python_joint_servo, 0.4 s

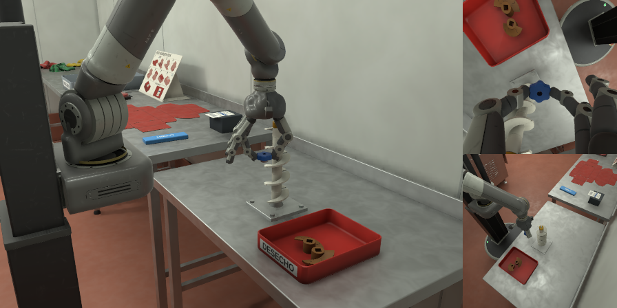R joints 63 33 71 121 -57 63 -136, 497 -34 221, 0 0 -100, -86 50 0, 36, tips 0 -31 175, 30 95 176, 0 28 178, -30 97 175. Torso joints 741. Camera -141 -956 610, 47 82 -33, 86 -50 -1
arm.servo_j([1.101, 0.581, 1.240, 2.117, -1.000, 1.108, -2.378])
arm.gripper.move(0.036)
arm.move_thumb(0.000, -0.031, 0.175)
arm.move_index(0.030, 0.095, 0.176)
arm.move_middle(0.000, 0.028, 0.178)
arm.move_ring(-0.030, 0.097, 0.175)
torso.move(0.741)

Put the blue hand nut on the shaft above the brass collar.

arm.servo_j([1.068, 0.525, 1.321, 1.916, -0.945, 1.364, -2.609])
arm.gripper.move(0.021)
arm.move_thumb(0.000, -0.004, 0.164)
arm.move_middle(0.000, -0.013, 0.159)
arm.move_ring(-0.030, 0.094, 0.176)
